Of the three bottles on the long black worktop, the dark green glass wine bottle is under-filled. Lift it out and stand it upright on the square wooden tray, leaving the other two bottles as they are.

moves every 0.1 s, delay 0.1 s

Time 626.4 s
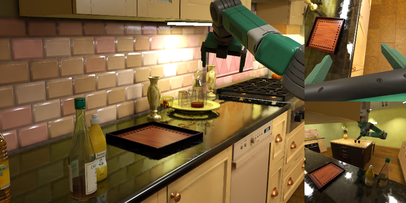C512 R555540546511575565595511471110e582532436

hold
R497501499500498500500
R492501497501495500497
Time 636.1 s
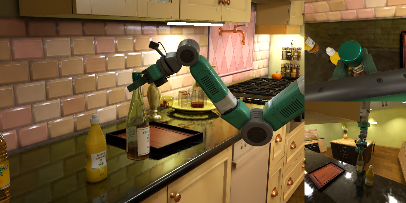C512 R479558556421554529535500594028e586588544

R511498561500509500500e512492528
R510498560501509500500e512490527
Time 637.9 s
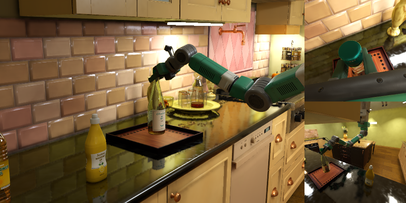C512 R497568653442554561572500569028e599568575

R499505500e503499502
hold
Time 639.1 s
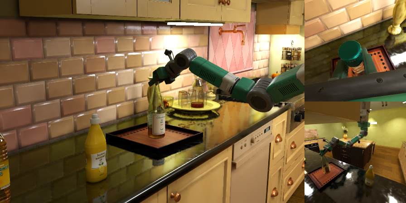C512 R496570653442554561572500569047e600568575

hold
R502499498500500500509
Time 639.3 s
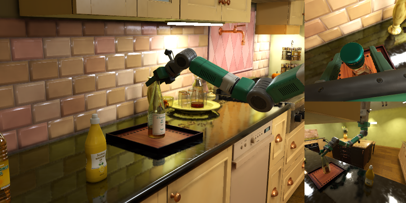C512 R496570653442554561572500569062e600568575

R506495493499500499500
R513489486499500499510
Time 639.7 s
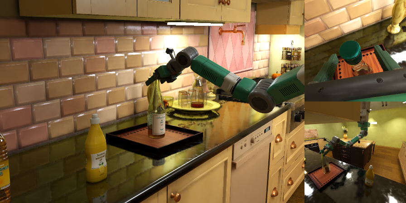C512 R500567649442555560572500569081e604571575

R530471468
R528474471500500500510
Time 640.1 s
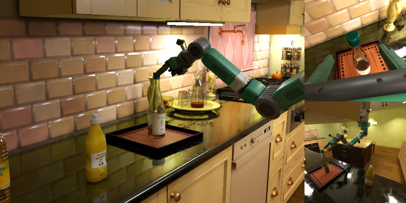C512 R511556638442554561572500569100e610576574

R506494493
hold
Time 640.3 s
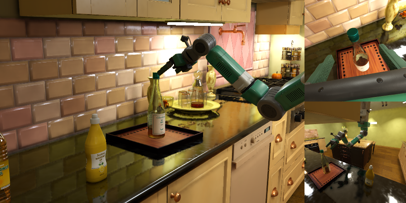C512 R513554635442554561572500569100e611576574

hold
hold
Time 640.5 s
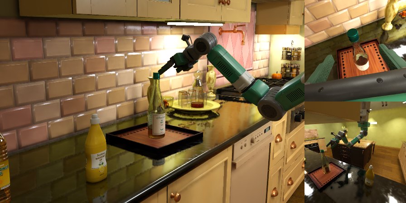C512 R514554635442554561572500569100e611576574

hold
hold
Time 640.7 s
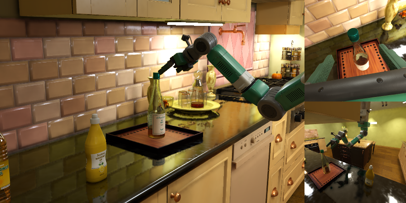C512 R514554635442554561572500569100e611576574

hold
hold
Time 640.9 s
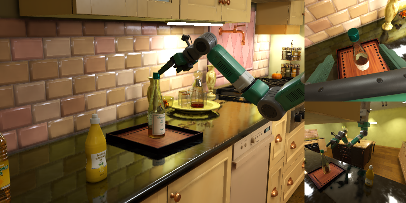C512 R514554635442554561572500569100e611576574

hold
hold
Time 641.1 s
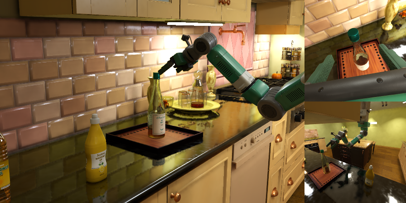C512 R514554635442554561572500569100e611576574

hold
hold
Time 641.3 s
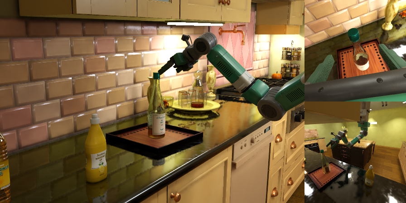C512 R514554635442554561572500569100e611576574

hold
hold
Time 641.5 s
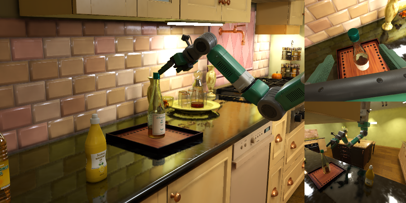C512 R514554635442554561572500569100e611576574

hold
hold
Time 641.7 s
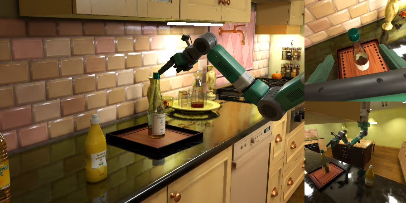C512 R514554635442554561572500569100e611576574

hold
hold
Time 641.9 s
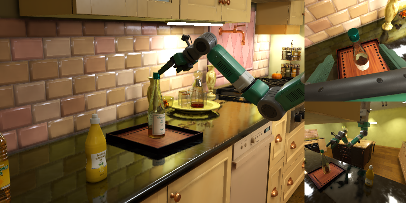C512 R514554635442554561572500569100e611576574

done
